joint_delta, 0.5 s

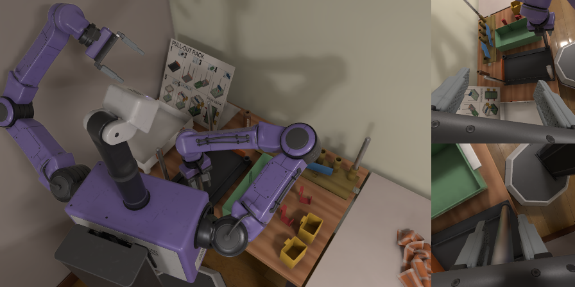R joints 123 28 73 133 -35 -93 66, 271 -64 191, -8 -13 -99, -84 54 0, 43. L joints 137 63 91 96 110 109 -112, 403 188 548, 12 -70 -71, -73 42 -54, 94. Torso joints 704. Base. Camera -278 -378 1186, 58 26 -77, 35 -94 -5

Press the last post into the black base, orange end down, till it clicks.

R563506553450637418492500 L499501500502500499501500 T501 B500500500
